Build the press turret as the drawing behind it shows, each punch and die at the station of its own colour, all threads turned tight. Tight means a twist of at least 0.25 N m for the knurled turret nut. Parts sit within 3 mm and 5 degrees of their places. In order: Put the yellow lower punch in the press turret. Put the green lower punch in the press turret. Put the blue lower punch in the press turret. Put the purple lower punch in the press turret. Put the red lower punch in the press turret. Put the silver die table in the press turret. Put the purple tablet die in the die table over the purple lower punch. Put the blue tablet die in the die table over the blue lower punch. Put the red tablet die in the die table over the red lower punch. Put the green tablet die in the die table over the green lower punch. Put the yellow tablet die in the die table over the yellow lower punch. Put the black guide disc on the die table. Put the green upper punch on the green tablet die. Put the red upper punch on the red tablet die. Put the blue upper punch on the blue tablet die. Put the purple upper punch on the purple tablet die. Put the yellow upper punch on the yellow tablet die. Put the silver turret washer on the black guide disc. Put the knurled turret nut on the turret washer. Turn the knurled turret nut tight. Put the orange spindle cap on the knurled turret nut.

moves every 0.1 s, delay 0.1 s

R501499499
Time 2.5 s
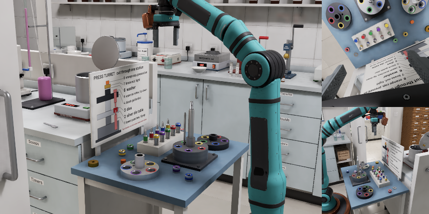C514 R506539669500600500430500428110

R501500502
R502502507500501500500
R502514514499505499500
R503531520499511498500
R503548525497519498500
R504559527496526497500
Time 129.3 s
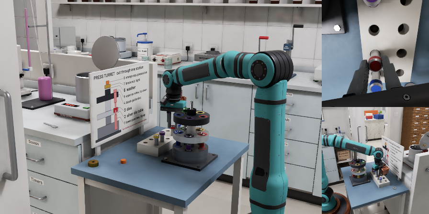C514 R516635687500600500406500535024

R501468499
R500471499
R500477500
hold
hold
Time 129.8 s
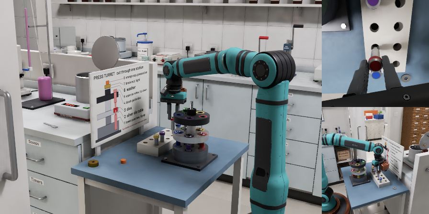C514 R516624687500600500406500535024

R501497499
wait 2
R500498499
R500496499
R500486499
R501472498500498500500
R502453497500495500500
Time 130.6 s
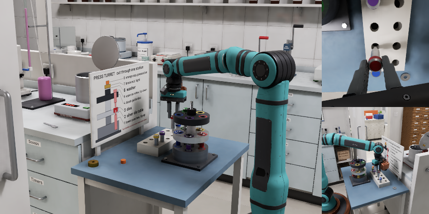C514 R516623687500600500406500535024

R503438495500492500500
R504428491500489500500
R506424487500486500500
R510424481500485500500
R513427475500484500500
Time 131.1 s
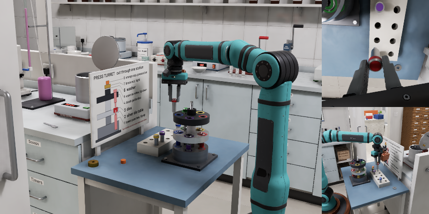C514 R517597685500600500402500522024

R518434465500485500500
R522442456500485500500
R528455446500485500500
R532469439500484500500
R534484434500484500500
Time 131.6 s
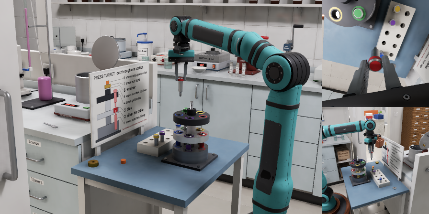C514 R524574671500600500400500502024

R535494432500484500500
R535504431500484500500
R535513433500485500500
R530523442500488500500
R524531455499492500500
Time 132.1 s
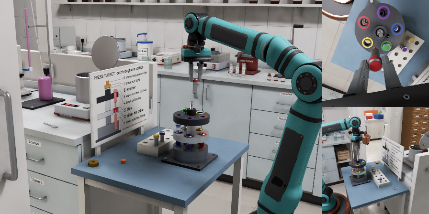C514 R539573641500600501402500478024

R515532472
R508529486499498500500
R503524495
R501522498
R501523499
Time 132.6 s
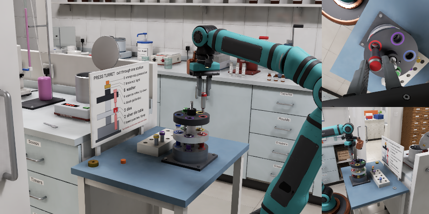C514 R544585632500600500404500473024

R501524499
R501527499
R500528500
R500528500
R500527500
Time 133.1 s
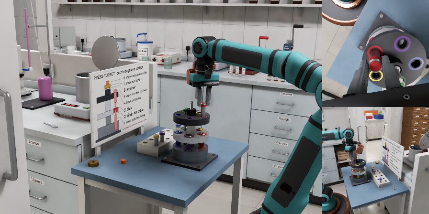C514 R544597632500600500404500473025

R501522499
R501516499
R501509499
hold
hold
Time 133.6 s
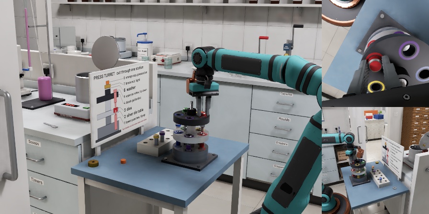C514 R544605632500600500404500473024

hold
R500499499501500500510
hold
R501497500
R501488500
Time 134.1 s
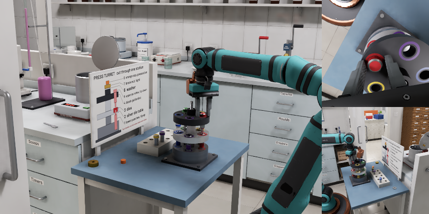C514 R544605632500600500404500473034

R501476500
R499460503
R497450509
R493453523
R488467537
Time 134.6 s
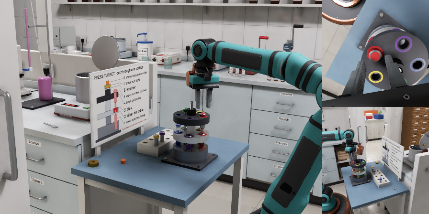C514 R543592634500600501404500473034

R484491550
R481512559
R480526563
R479532564500500500509
R479534564
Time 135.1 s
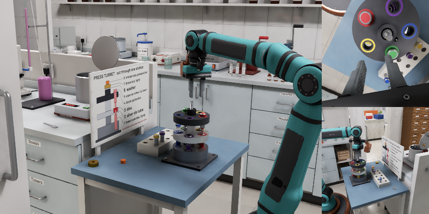C514 R536592655500600500404500473035

R480535564
R480535564
R480535563
R480538561
R482542556
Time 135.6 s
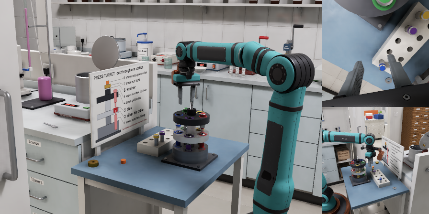C514 R529604679500600500404500473043

R485546546
R489547534
R494540520
R497530510
R499518503
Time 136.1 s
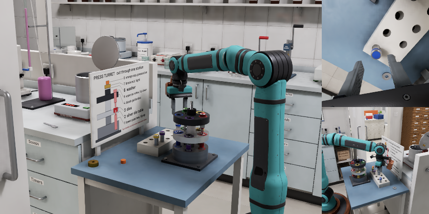C514 R523623697500600500404500473043

hold
R500502499
hold
hold
R500505499
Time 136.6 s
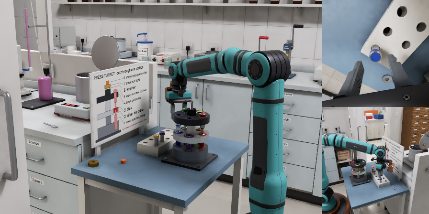C514 R523627698500600500404500473043

R500512499
R500518499
R501519499
R501516499
R501512499
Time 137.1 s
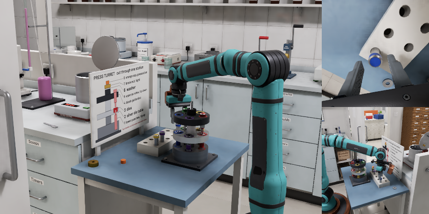C514 R523633698500600500404500473043

hold
R500503499
hold
R500499499500500500460
R500499499500500500460
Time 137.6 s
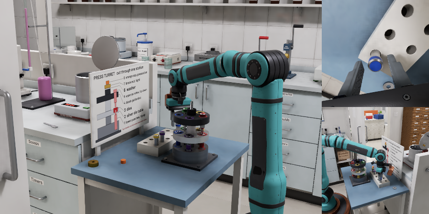C514 R523636698500600500404500473043

R500498499500500500460
R500499499500500500475
R500497499
R500491499
R500482499
R501473499
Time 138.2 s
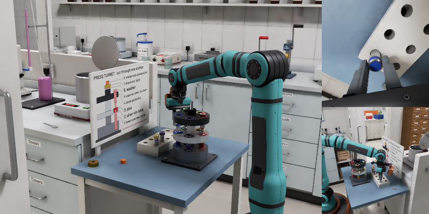C514 R523635698500600500404500473025

R501467499
R501470499
R500477499
R500487499
hold
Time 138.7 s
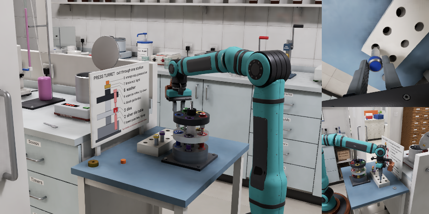C514 R523624698500600500404500473025

hold
hold
R500488497500499501500
R500477493500497501500
R500461484500490501500
R500452473500482500500
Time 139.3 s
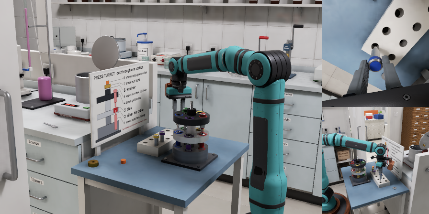C514 R523620697499600500404499471025

R499447461500474500500
R498447452500470500500
R498450447500467500500
R498453444500467500500
R498455442500466500500
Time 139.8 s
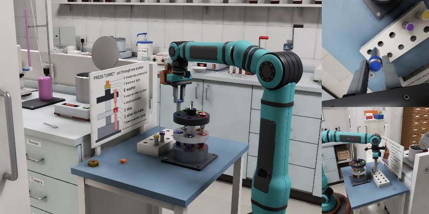C514 R522600681500600500422500438025

R498457441500466500500
R498459439499466500500
R499462438499466500500
R498467437499467500500
R499474439499469501500
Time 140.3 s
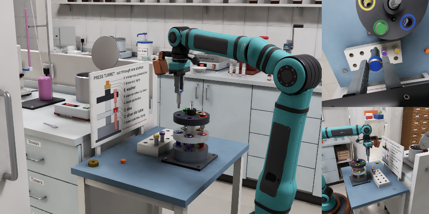C514 R521584657500600500459500409025

R499488446499476501500
R499503457499484501500
R499514473500491500500
R500518486
R500520495
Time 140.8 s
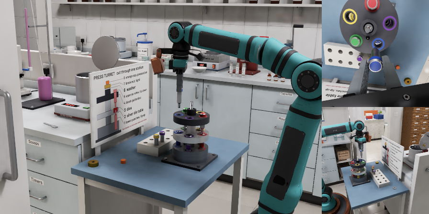C514 R520582639499600500486500401025

R501521498
R501523498
R501524499
R501526499
R501528499
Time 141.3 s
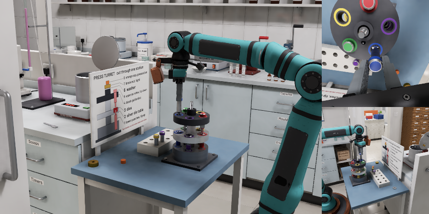C514 R520592638500600500486500401025

R501528499
R501527499
R501522499
R500516499
R501509499
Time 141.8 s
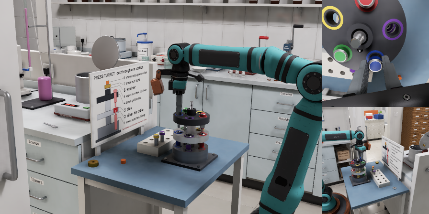C514 R520602638499600500486500401025

hold
hold
hold
R500499500500500500510
hold
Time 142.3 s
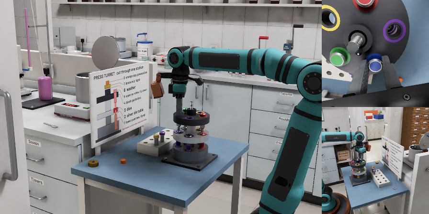C514 R520605638499600500486500401025

hold
R501499499
R501493499
R501483499
R498469503500499500500
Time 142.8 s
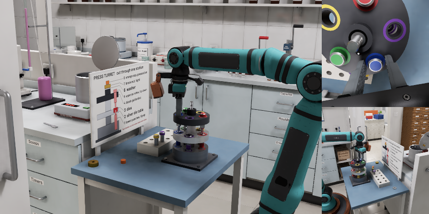C514 R520604638499600500486500401035

R494457510500497500500
R486455523500494500500
R477463538499490500500
R471481549499488500500
R469501553500487500500
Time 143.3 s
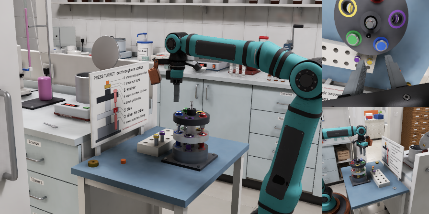C514 R515589646499600500494500400035

R472523548500486499508
R477543539501486499500
R483558528501485500500
R489568519501485500500
R494569511500486500500
